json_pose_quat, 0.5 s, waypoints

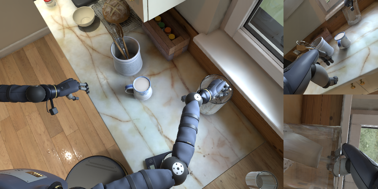R 653 -698 172, 4 -83 -56, 98 -7 17, 0, tips 15 41 123, 25 51 126, 7 47 123, -10 43 56, -22 42 51. L 500 -9 184, 11 -15 -98, -73 66 -19, 42, tips 15 -18 124, 24 -75 125, 6 -75 125, -10 -41 66, -21 -39 60. Camera 218 -422 1102, 35 12 -93, 21 -98 -5
{"right": {"position": [0.653, -0.698, 0.172], "rotation": [0.373, 0.674, 0.570, -0.287], "gripper": 0.000, "thumb": [0.015, 0.041, 0.123], "index": [0.025, 0.051, 0.126], "middle": [0.007, 0.047, 0.123], "ring": [-0.010, 0.043, 0.056], "little": [-0.022, 0.042, 0.051]}, "left": {"position": [0.500, -0.009, 0.184], "rotation": [0.019, -0.400, 0.912, -0.093], "gripper": 0.042, "thumb": [0.015, -0.018, 0.124], "index": [0.024, -0.075, 0.125], "middle": [0.006, -0.075, 0.125], "ring": [-0.010, -0.041, 0.066], "little": [-0.021, -0.039, 0.060]}}

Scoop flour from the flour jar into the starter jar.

{"right": {"position": [0.652, -0.697, 0.162], "rotation": [0.330, 0.704, 0.584, -0.234], "thumb": [0.016, 0.065, 0.111], "index": [0.021, 0.039, 0.121], "middle": [0.005, 0.039, 0.118], "ring": [-0.011, 0.043, 0.056], "little": [-0.021, 0.041, 0.051]}, "left": {"position": [0.500, -0.008, 0.184], "thumb": [0.015, -0.017, 0.124], "ring": [-0.010, -0.041, 0.065]}}
